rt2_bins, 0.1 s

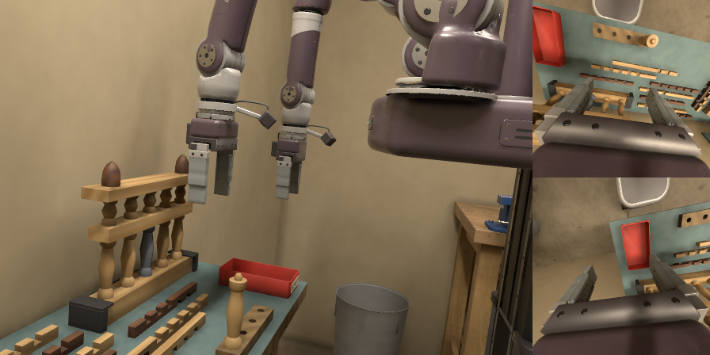R 345 -234 223, 0 1 -100, 0 100 1, 94. L 405 85 253, 0 0 -100, 0 100 0, 94. Base. Camera 106 786 382, 28 -95 -13, -95 -29 9

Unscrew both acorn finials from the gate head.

0 128 128 128 128 128 128 0 128 128 128 128 128 128 0 132 126 129
